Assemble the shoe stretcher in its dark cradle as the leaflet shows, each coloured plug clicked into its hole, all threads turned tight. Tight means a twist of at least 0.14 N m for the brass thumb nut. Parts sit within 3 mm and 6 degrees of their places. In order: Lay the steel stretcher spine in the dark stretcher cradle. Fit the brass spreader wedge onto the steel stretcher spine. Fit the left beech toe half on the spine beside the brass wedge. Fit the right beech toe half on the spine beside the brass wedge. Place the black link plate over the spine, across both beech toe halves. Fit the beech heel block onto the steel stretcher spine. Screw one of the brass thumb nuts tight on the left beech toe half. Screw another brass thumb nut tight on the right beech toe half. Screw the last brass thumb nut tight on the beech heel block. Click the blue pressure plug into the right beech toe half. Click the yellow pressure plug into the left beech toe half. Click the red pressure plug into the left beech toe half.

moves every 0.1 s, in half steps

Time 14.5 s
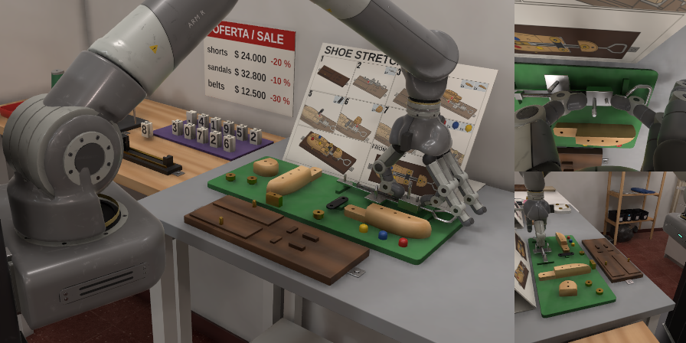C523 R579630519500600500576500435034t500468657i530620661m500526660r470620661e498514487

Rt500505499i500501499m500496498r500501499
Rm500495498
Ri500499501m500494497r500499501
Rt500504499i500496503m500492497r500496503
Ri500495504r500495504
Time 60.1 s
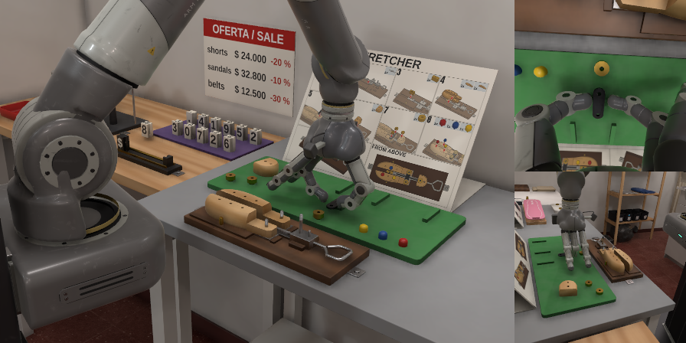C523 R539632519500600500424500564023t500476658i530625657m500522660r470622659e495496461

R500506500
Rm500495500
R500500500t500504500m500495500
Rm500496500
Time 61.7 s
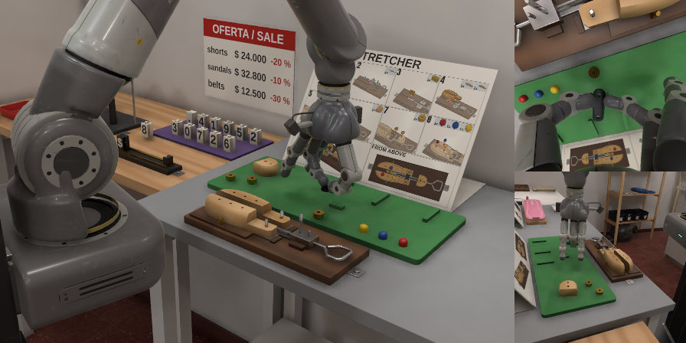C523 R536622516500600500458500591012t500480658i530606671m500515660r470604672e486490459

R473492479500586504500i500498501r500494503
R473496479500586504500i500498501
R474498477500586504500i500496502
R475498480501586503500i500496502r500497501
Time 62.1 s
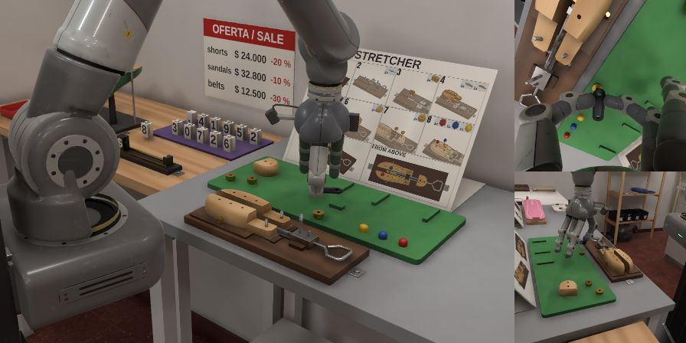C523 R530621511497600501524500597012t500480658i530602673m500515660r470598675e479486459

R473498479501584503500
R472500478501586503500i500497501
R473500479501586503500
R473502479501586503500
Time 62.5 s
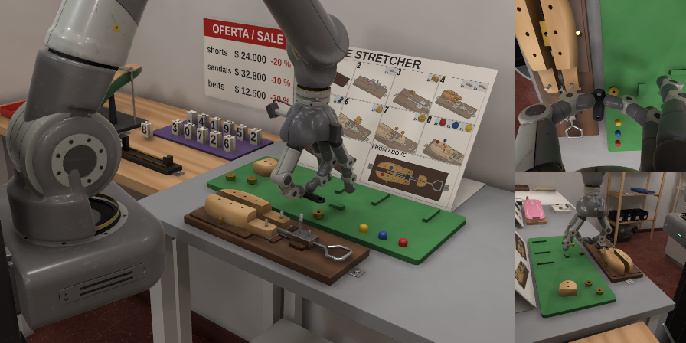C523 R524621506497600504579500562012t500480658i530598675m500515660r470595676e472483458

R473502479502586501500i500497501
R473502479504586500500
R472504478504586500500
R473506479502584501500
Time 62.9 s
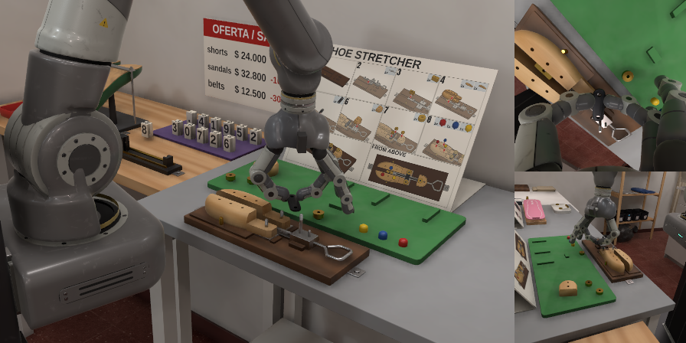C523 R518622501500600508600500500012t500480658i530595676m500515660r470595676e465480455

R472508480502582501500
R476512482501576498500
R479512485501564498500
R486510489500544500500
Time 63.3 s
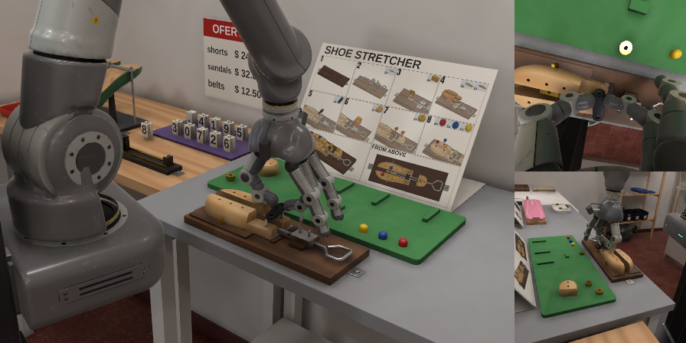C523 R513624498505600508584500446012t500480658i530595676m500515660r470595676e460479455

R493506493500528500500
hold
R498500499500502500500
R500500500500500500500
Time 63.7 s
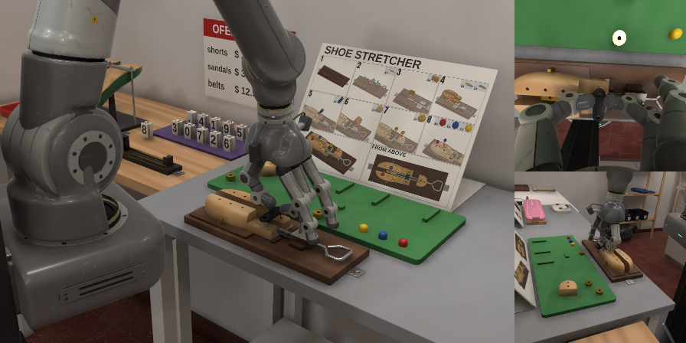C523 R512625497506600507576500435012t500480658i530595676m500515660r470595676e459479455

hold
hold
R502500501497500501500
R502502504493500503500
R502502504492502505500
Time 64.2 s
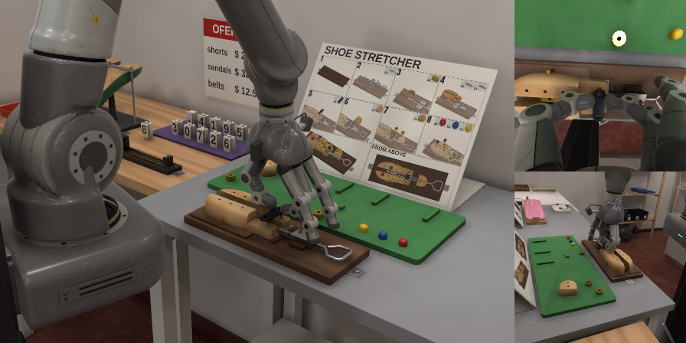C523 R512625497504600504576499435012t500480658i530595676m500515660r470595676e460479456

R502502504495502504500
R503506502500500504500
R501510498505500508500
R501512498510500511500
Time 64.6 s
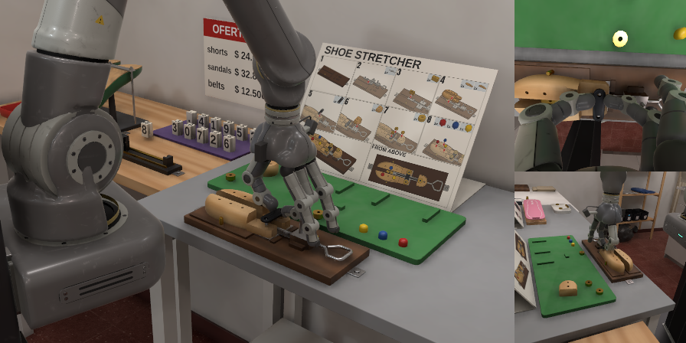C523 R513626497499600505576504435012t500480658i530595676m500516660r470596676e463480458

R500498500499500497500
R500496500494500494500
hold
hold
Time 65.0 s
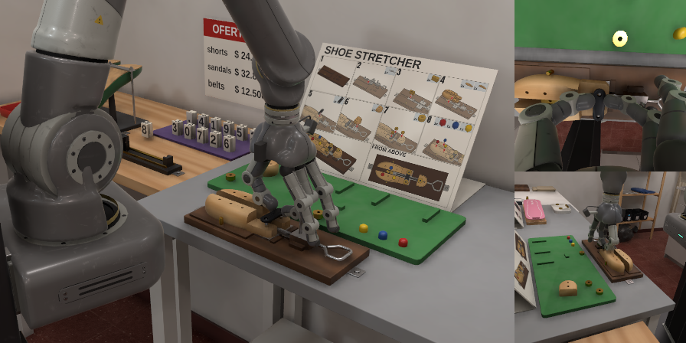C523 R513626497501600504576502435012t500480658i530595676m500515660r470595676e462480458

hold
hold
hold
R500500500
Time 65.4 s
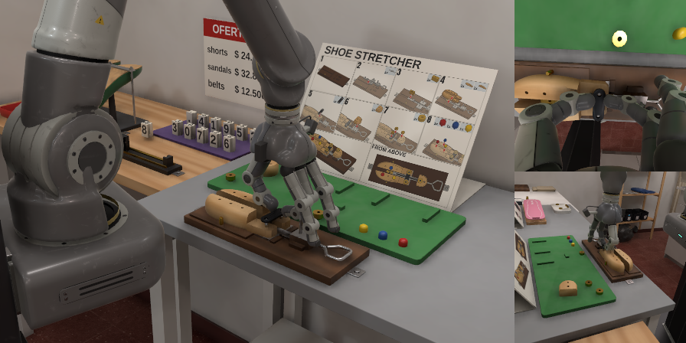C523 R513626497501600504576502435012t500480658i530595676m500515660r470595676e462480458

hold
hold
R501502498501500503500
R501508498506500509500
R503510499509500512500
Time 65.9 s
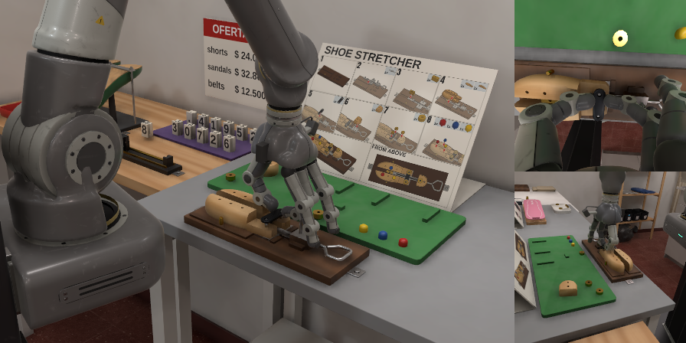C523 R513626497498600506576505435012t500480658i530595676m500515660r470596676e464480458

hold
hold
R500500500
hold
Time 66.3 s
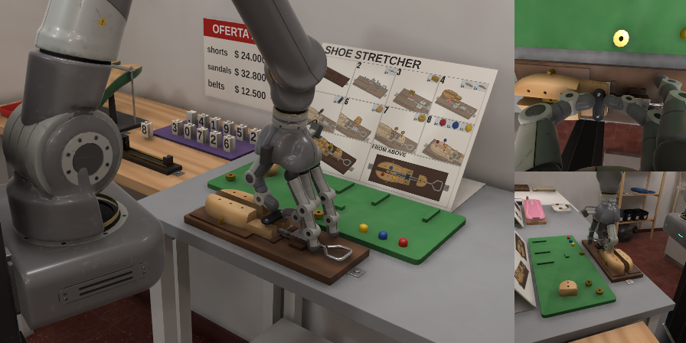C523 R513627497494600508575510435012t500480658i530595676m500515660r470597675e466481457

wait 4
Rt500504498m500494497
Rt500501499m500499499r500499500
Rt500499500m500501500r500500501
Rt500497500m500503500r500500501
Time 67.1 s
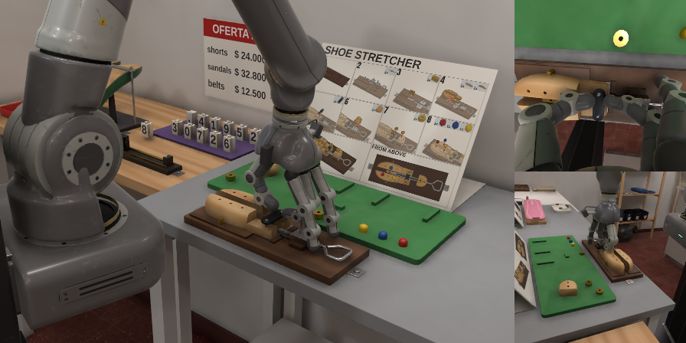C523 R513627497494600508575509435013t500479658i530595676m500515660r470597675e466481457

Rr500499500
Rr500499500
R499500502r500501499
R499498502t500498500r500500499
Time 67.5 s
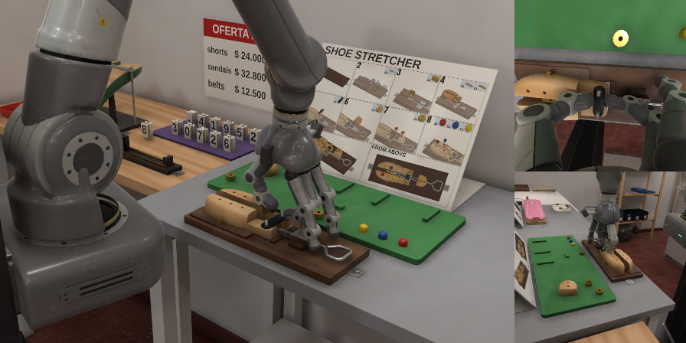C523 R513627497494600508575509435017t500478658i530595676m500518660r470597675e466481457

Rr500499500
hold
Rt500501501
Rr500499501
hold
R500498500t500501500
R501488498504500505500
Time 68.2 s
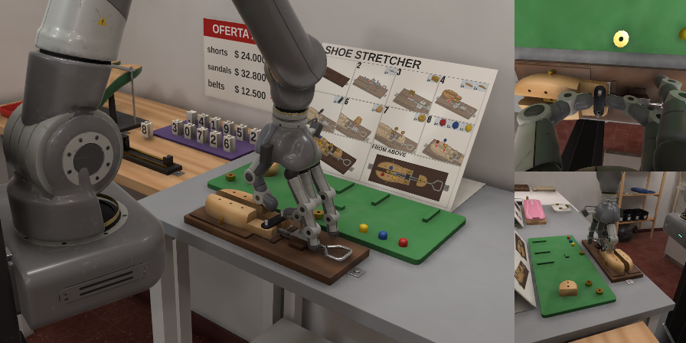C523 R513626497494599508575510435017t500478658i530595676m500518660r470597675e465481457

R501476506506502506500t500495500i500507497m500507500r500505498
R501466529504504500500t500486502i500518490m500515500r500513493
R496464559504506493500t500485502i500520488m500517502r500517490
R494476586506508490500i500518488r500519487
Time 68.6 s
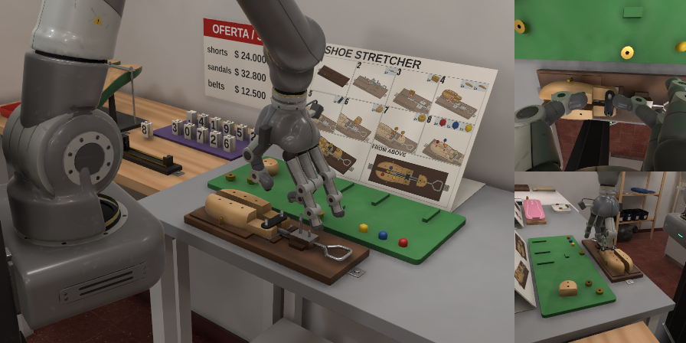C523 R513619506496599512573512433043t500466660i530612667m500532661r470611668e462479455

R494490600507510488500i500514490r500515489
R495496607507512485500i500510492r500510492
R491498610508512484500i500506495r500505495
R489498609508512484500r500503497
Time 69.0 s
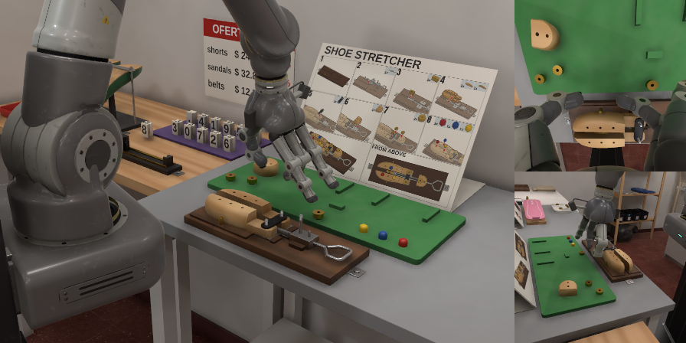C523 R511618530507598517568508427050t500462660i530621660m500536662r470623659e460481463

R492498608507512485500i500504496r500502498
R494498609506510483500
R492502603506510483500
R492508592507508485500
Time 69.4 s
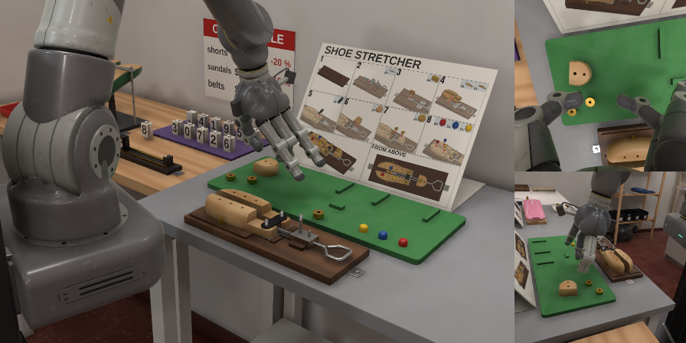C523 R509618553520596520562503422050t500462660i530621660m500536662r470624657e456485476

R494514574505506489500i500505496
R498516548503504492500
R499512525503502495500
R499506509i500501499
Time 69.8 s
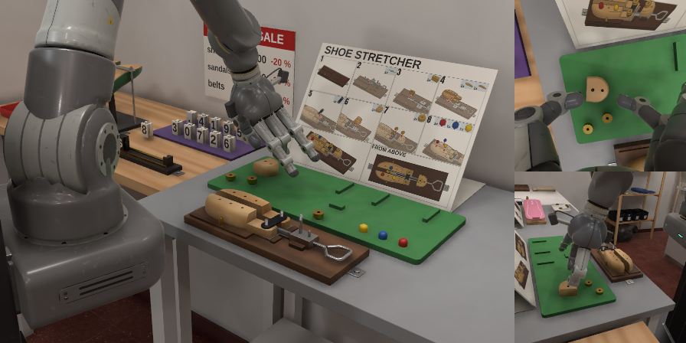C523 R508621563525595521560502420050t500462660i530625656m500536662r470624657e452490485

hold
Ri500499501
hold
R500502500
R503508502499500497500
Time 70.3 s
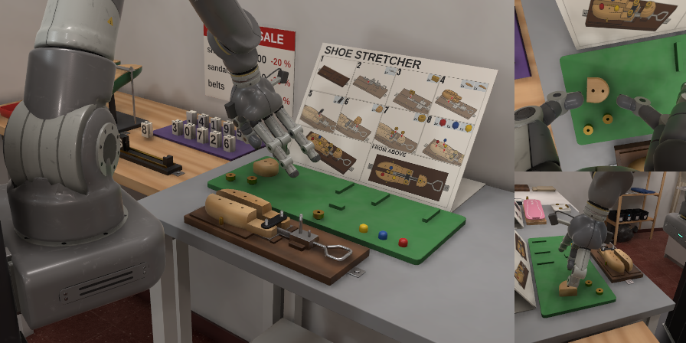C523 R509622563525594521560502420050t500462660i530625657m500536662r470624657e452490486

R506516506498500496500
R506530509496500495500
R508540510496502495500
R505542508498500496500
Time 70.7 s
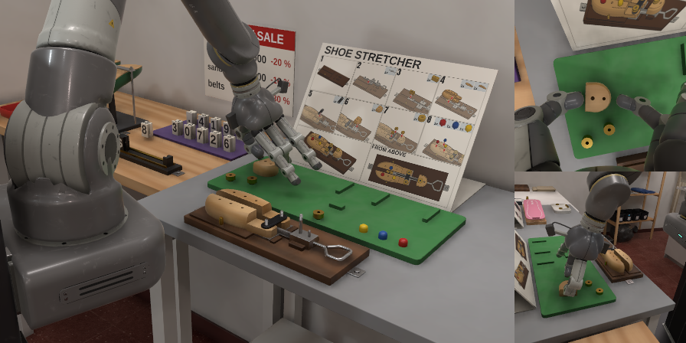C523 R510629565528594518560498420050t500462660i530625657m500536662r470624657e451494492

R503538502
R503526499
R501516498t500505498m500495498
hold
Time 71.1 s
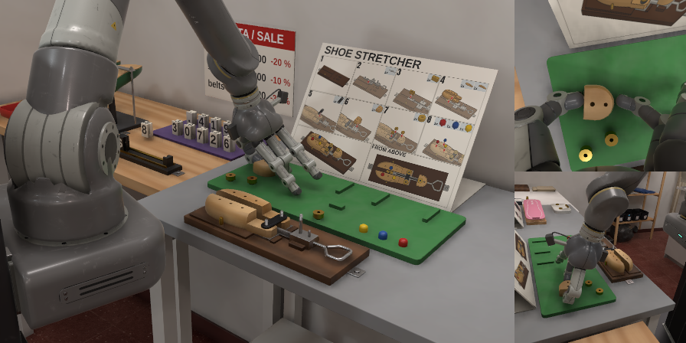C523 R510634565529594519560497420047t500464659i530625657m500534662r470624657e452497496

R499504497
Rm500496499
R500502500t500499500i500499501m500495498r500499501
Rt500503499i500496504m500489496r500494505
Rt500507498i500493506m500485493r500493506
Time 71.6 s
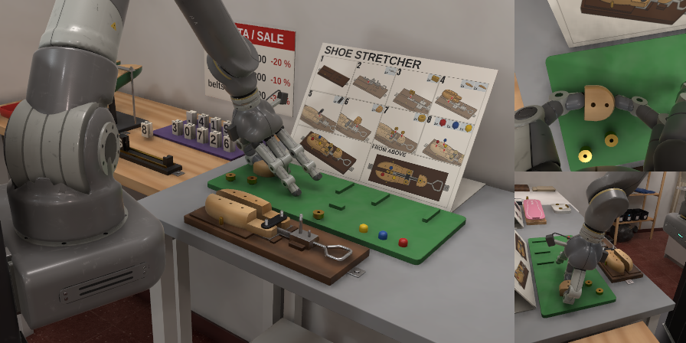C523 R510634565529594518560497420041t500465658i530624658m500530660r470624657e452498496

Rt500508498i500492507m500486494r500493506
Rt500511495i500492506m500484494r500492506
R500498500i500492506m500485495
R500486500i500492506r500492506
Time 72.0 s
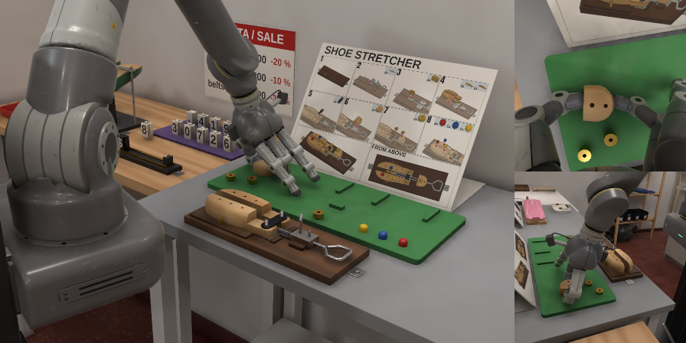C523 R511634564529594518560496420039t500466658i530614666m500528659r470621660e451498496

R500468500500502500500t500510496i500492505r500492506
R501444498t500509497i500493504m500485495r500492506
R501426487500498500500t500506498i500496502m500490497r500492505
R507428455500496500500t500505499i500494503m500491498r500492505
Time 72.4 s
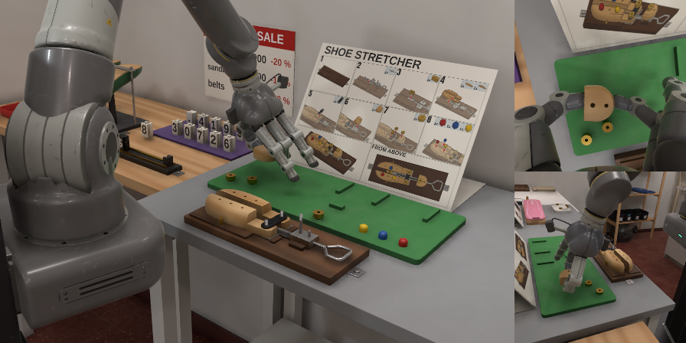C523 R510623563529594518560496420039t500466658i530605671m500529660r470611667e449492489

R513444423500494500500t500504499i500493504m500493498r500492505
R517468405500494500500t500505498m500491497r500492505
R518488396499492502500t500506497i500495502m500489496r500492504
R517500393499492502500t500507498m500488496r500492504
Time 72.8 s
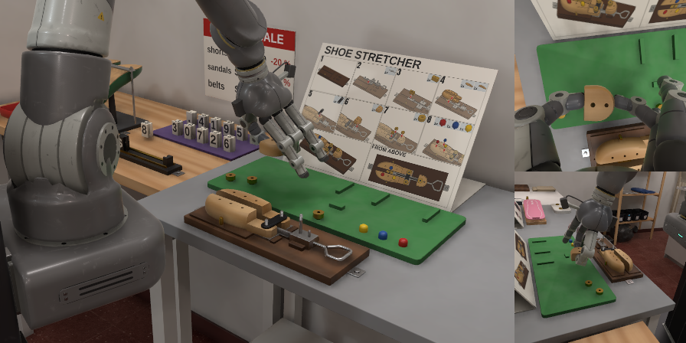C523 R514615544528594520564497423040t500466658i530599675m500529660r470602673e451483472

R516500390500492500500t500508497m500487495r500493504
R516500390499492502500i500497501m500486494
R518500391499494502500
R517500393499494502500m500486495
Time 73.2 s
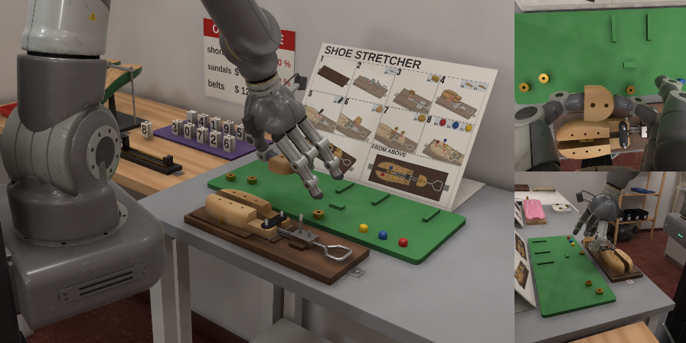C523 R518615520527594522569497427039t500466658i530595676m500528660r470595676e452478457

R517500393499492502500r500499500
R516500390499492502500
R519504394500492500500
R515512408500492500500
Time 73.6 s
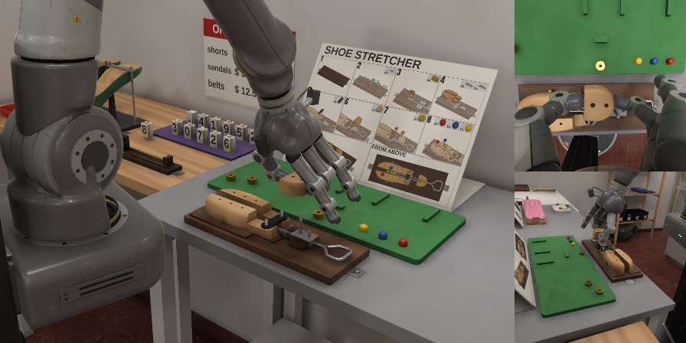C523 R522615496525594524573498432039t500466658i530594676m500528660r470594676e451475444

R511518425497494501500
R508518449497496501500
R505514473
R503508488t500506498m500490496
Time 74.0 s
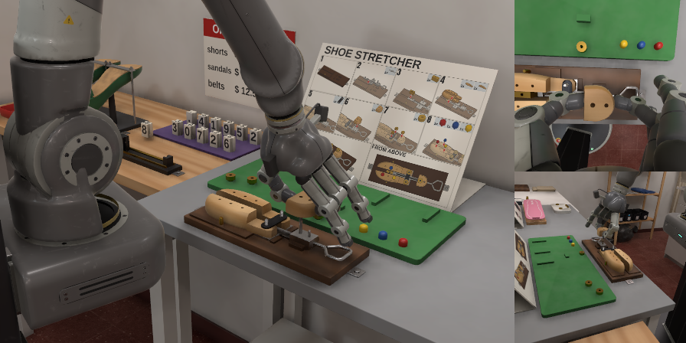C523 R524618484524594524575498434039t500466658i530594676m500528660r470594676e452475442

Rt500503499m500494498r500499500
Ri500501500r500501500
Rt500504499
Rm500493498
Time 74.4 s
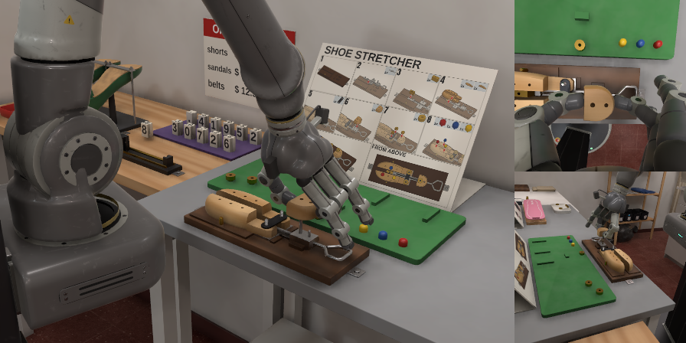C523 R524619484524594524575498434040t500466658i530596676m500529660r470595676e453476442

R499502502
R501504503500502500500i500499500r500499500
R502506501
R500508500
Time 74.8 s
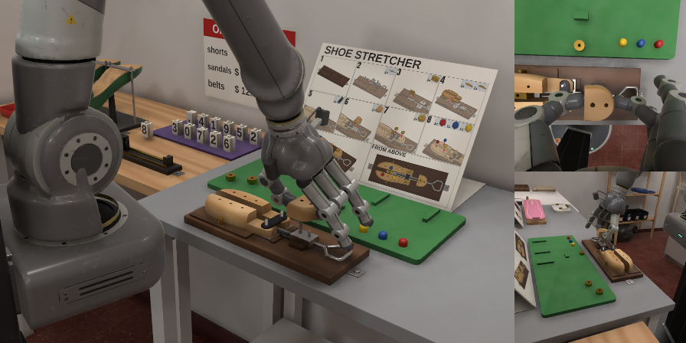C523 R524620484524594524575498433040t500466658i530594676m500529660r470594676e453476443

R498510499
R500510500
R500510500
R501510498
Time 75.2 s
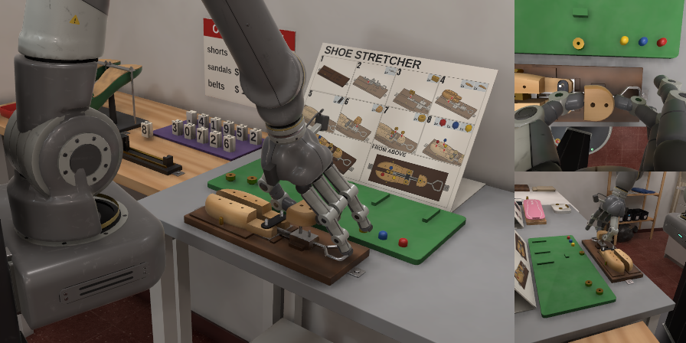C523 R524622484524594524575498433040t500466658i530595676m500529660r470594676e455476445

R500510500
R500510500
R500510500
R500510500
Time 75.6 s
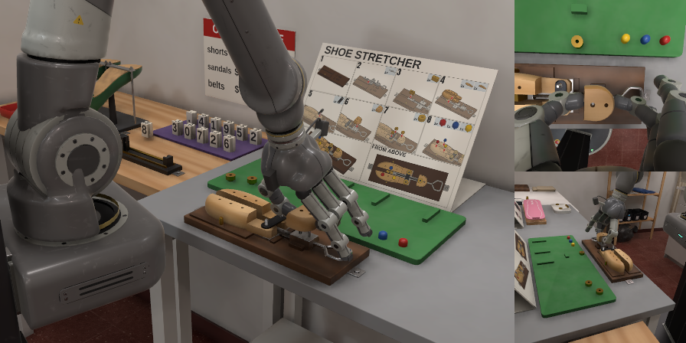C523 R524625484524594524575498433040t500466658i530595676m500529660r470594676e458477446

R500510500
R500510500
R500510500
R500510500
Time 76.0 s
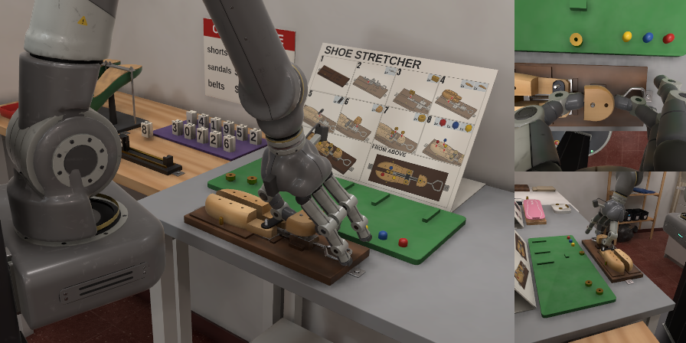C523 R524627484524594524575498433040t500466658i530595676m500529660r470594676e460477447

R500510500
R500510500
R500510500
R500508500
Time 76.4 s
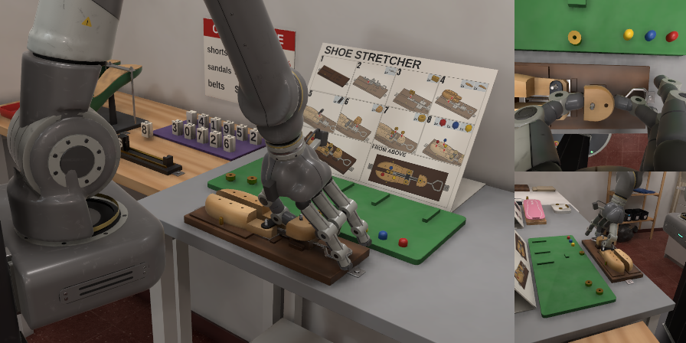C523 R524629484524594523575497433040t500466658i530595676m500529660r470595676e463478447

R500500500m500492497
R500498500t500506499m500491497
hold
hold
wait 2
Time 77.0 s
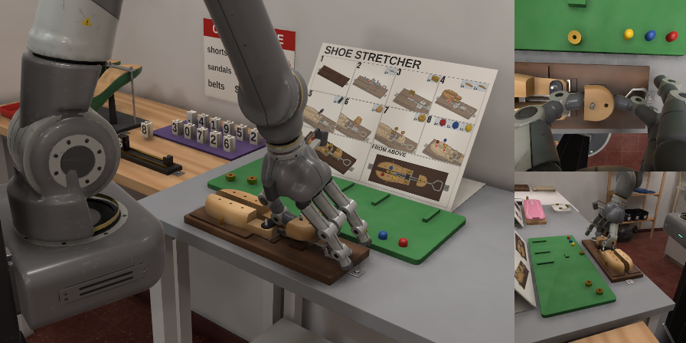C523 R524629484524594523575497434041t500466658i530595676m500529660r470596676e463478447

Rt500505498m500492497
Rt500502499m500497499
Rt500499500m500501500r500500501
Rt500498500m500502500r500500501
Rt500497500m500503500r500499500
Rt500496502m500504500r500501499
Rt500495503i500512494m500505501r500510494
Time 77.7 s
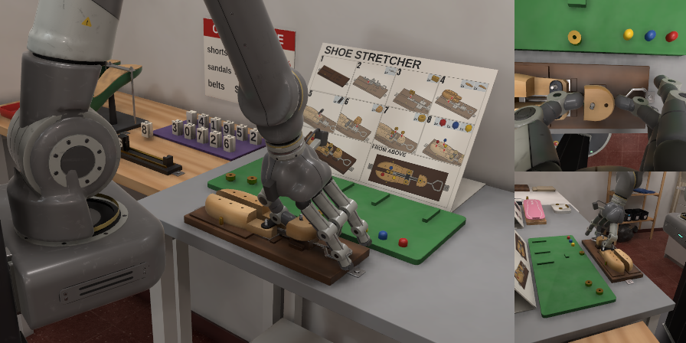C523 R524629484524594524575497434047t500462659i530595676m500533660r470597675e463478447

Rt500498501i500517491r500513493
Rt500501500i500517491r500522486
R502490501i500516489r500519487
R503476502t500504498i500515488m500497499r500516488
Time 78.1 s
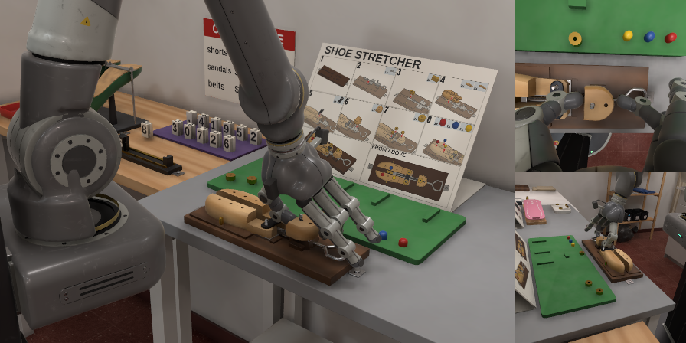C523 R525627484524594524575498434051t500462660i530615665m500536661r470619661e462478447

R500468507500504500500t500512498m500489499
R495464516497508501500t500512498m500488499
R491462518497510501500i500503498m500493499r500501499
R490464520499512502500t500503499m500499499
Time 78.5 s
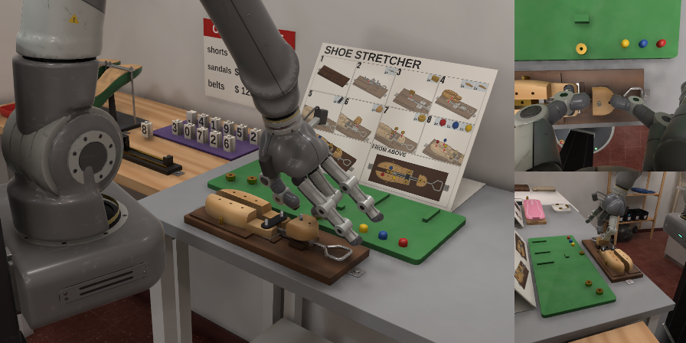C523 R523619487525594521571497429029t500473658i530625656m500525660r470625657e453476445

R487478525498518503500t500503499i500499502m500497498r500499501
R483490534497522505500t500501500i500499501m500497500r500500499
R480494539497524505500t500499500m500499500r500499500
R478494538497526505500t500502499i500499500m500495499r500498502
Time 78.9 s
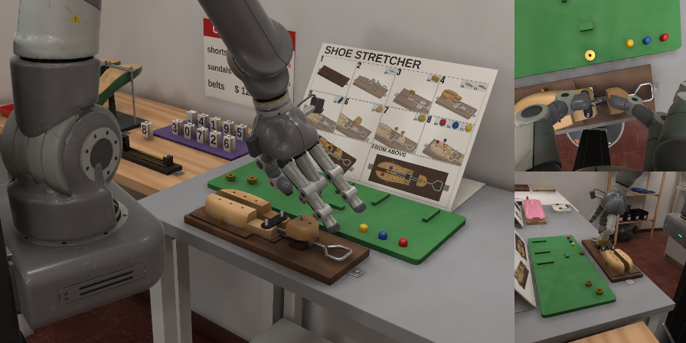C523 R519617495525596515558498418027t500474658i530623658m500524659r470624657e450475445

R478496538497526505500t500502500i500501499m500499500r500501499
R473498554496534507500t500502499i500501499m500496499r500499501
R464500574496546510500t500500501m500501501r500499500
R458500590497554512500t500501500m500498500
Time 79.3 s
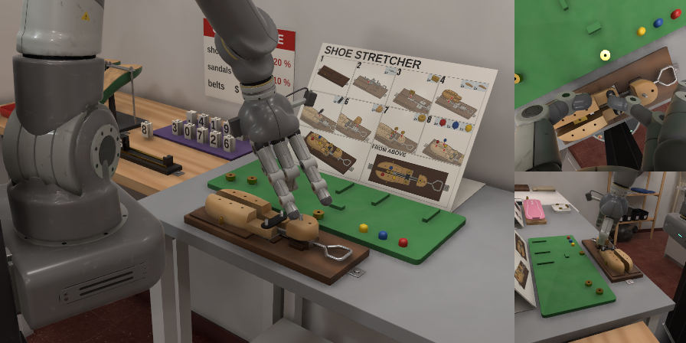C523 R512616508522597505531498405023t500475657i530622660m500521659r470619662e450477453

R454500596499558513500t500500501i500504496m500501501r500505496
R451500601500562514500r500508493
R450500603502564515500r500505496
R450500603505564515500i500504496r500504497
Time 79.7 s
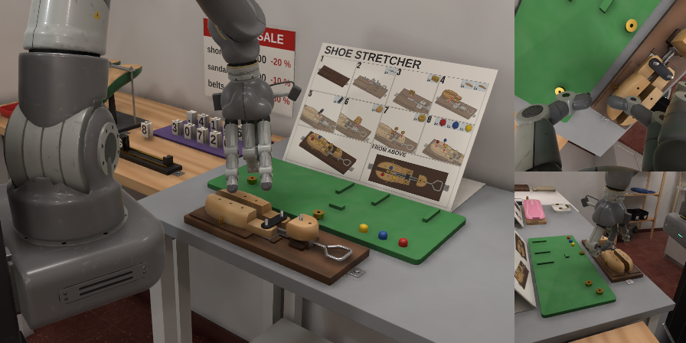C523 R501616530512599497483499401023t500475658i530622660m500521660r470624657e449482470

R453502603506564513500
R454508596509560512500
R459520585509554512500e484532560
R469526565508544510500e473534559
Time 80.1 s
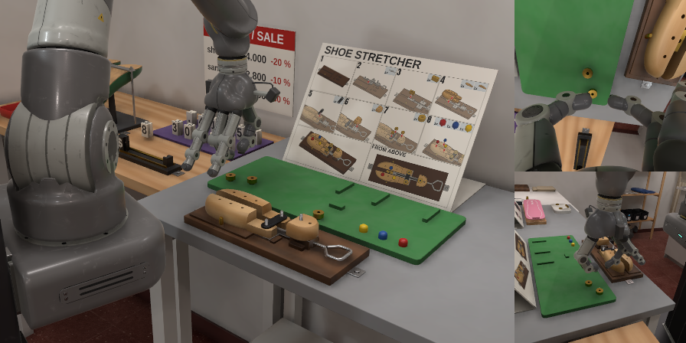C523 R491619550502600498443499418023t500475658i530622660m500522660r470624658e446489485

R481524542507526504500e473526544
R492518521505512503500e480516525
R499508506503506502500e492508509
hold
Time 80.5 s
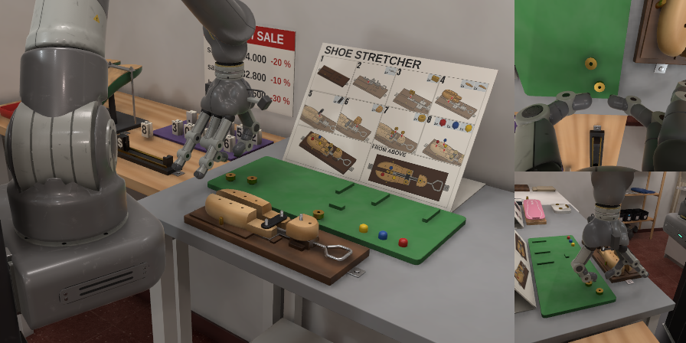C523 R488622554500600500435500424023t500475658i530622660m500522660r470624658e441493492

hold
hold
R500506500
R501514498e491506511
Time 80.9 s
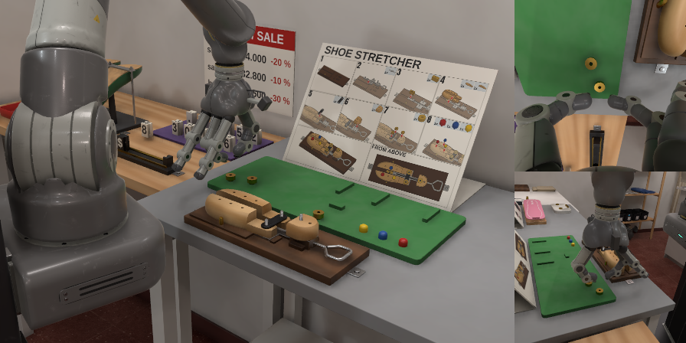C523 R488623554500600500435500424023t500475658i530622660m500522660r470624658e441493492

R499524497e486514519
R499534497e484518523
R501536498e484520525
R501534498e491518522
